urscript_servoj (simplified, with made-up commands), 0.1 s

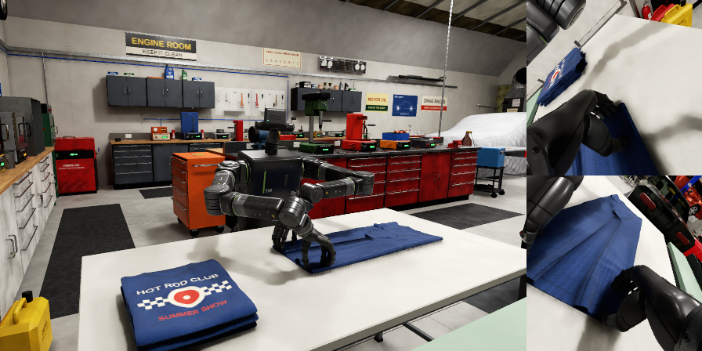R joints 90 31 -80 65 113 -72 -62, 596 -124 819, -1 0 -100, 0 100 0, 52, tips 15 13 124, 21 80 125, 4 80 125, -13 80 121, -27 83 109. L joints 94 13 -91 100 87 -52 -4, 405 -127 819, 0 0 -100, 0 100 0, 51, tips 15 -14 124, 21 -80 125, 4 -80 125, -13 -80 122, -28 -83 109. Torso joints 183. Base. Camera 1440 -761 1287, -88 45 -16, 46 89 1
right: servoj([1.5728, 0.5423, -1.3894, 1.1279, 1.9680, -1.2634, -1.0797])
right: rq_move(118)
right: set_thumb([0.015, 0.013, 0.124])
right: set_index([0.021, 0.080, 0.125])
right: set_middle([0.004, 0.080, 0.125])
right: set_ring([-0.013, 0.080, 0.121])
right: set_little([-0.027, 0.083, 0.109])
left: servoj([1.6469, 0.2299, -1.5895, 1.7382, 1.5241, -0.9045, -0.0776])
left: rq_move(119)
left: set_thumb([0.015, -0.014, 0.124])
left: set_index([0.021, -0.080, 0.125])
left: set_middle([0.004, -0.080, 0.125])
left: set_ring([-0.013, -0.080, 0.122])
left: set_little([-0.028, -0.083, 0.109])
set_torso([0.183])
set_base([0.000, 0.000, 0.0000])

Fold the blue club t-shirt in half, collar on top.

right: servoj([1.5647, 0.5383, -1.3891, 1.1222, 1.9646, -1.2583, -1.0846])
right: rq_move(117)
right: set_ring([-0.012, 0.081, 0.121])
left: servoj([1.6392, 0.2293, -1.5937, 1.7331, 1.5186, -0.8999, -0.0825])
left: rq_move(118)
left: set_ring([-0.013, -0.081, 0.122])
